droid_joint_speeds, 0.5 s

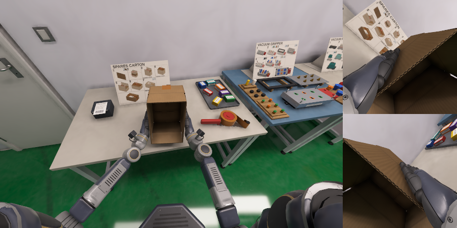R joints 43 -2 -52 90 97 -14 -9, 553 -36 921, 50 87 1, 87 -50 1, 29, tips 55 104 74, 26 143 97, 5 154 102, -18 145 97, -40 123 85. L joints 67 23 -102 89 74 10 40, 555 32 920, 47 -88 1, -88 -47 -1, 30, tips 55 -104 74, 26 -144 96, 4 -154 101, -18 -146 97, -40 -124 84. Torso joints 566. Base. Head -3 47. Camera 113 -3 1427, 68 -4 -73, -5 -100 0

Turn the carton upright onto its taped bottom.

[-0.02, 0.09, -0.05, 0.27, -2.00, -0.23, 2.20, 0.69, -0.001, -0.002, 0.001, 0.002, -0.003, -0.002, 0.000, 0.000, 0.000, 0.000, 0.000, 0.000, 0.000, 0.000, 0.000, -0.42, -0.57, 1.05, 0.24, -1.16, -0.96, 0.72, 0.69, 0.000, 0.000, 0.000, 0.000, 0.000, 0.000, 0.001, 0.001, 0.002, 0.000, 0.003, 0.002, 0.001, 0.002, 0.000, 0.000, 0.000, 0.000, 0.000, 0.00, 0.00]
